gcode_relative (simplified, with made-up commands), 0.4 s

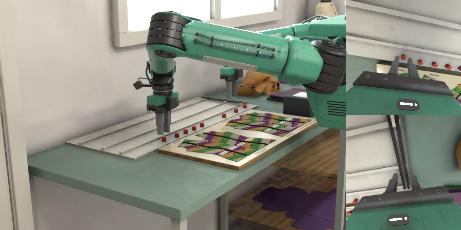R 640 -392 44, 0 0 -100, -8 -100 0, 32. L 603 192 47, 0 1 -100, -9 -100 -1, 24. Base. Camera -311 1580 532, 52 -82 -25, -85 -53 -2

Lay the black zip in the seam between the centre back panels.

T1 G91 G1 X-1.1 Y0.0 Z-12.0
